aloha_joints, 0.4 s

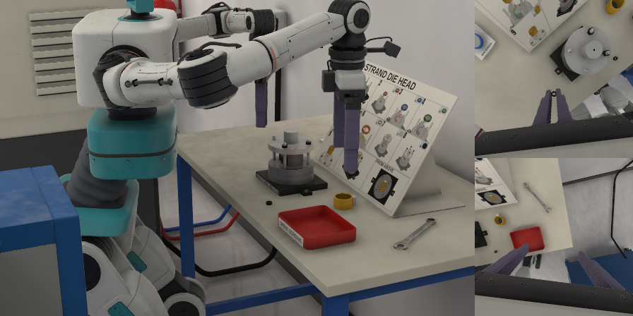R joints 109 57 -92 89 -80 104 -146, 479 -345 225, 0 0 -100, 0 -100 0, 128. L joints 88 55 -79 128 95 -98 61, 347 204 129, 0 0 -100, -22 -98 0, 12. Torso joints 284. Base. Camera 255 -1767 706, 1 95 -32, 100 -2 -2
[1.534, 0.960, -1.384, 2.237, 1.658, -1.705, 1.060, 0.10, 1.899, 0.993, -1.604, 1.561, -1.390, 1.812, -2.554, 1.00, 0.284, 0.000, 0.000, 0.000]

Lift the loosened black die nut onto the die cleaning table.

[1.387, 0.999, -1.531, 2.257, 1.415, -1.546, 0.219, 0.00, 1.901, 0.992, -1.604, 1.560, -1.389, 1.815, -2.554, 1.00, 0.283, 0.000, 0.000, 0.000]
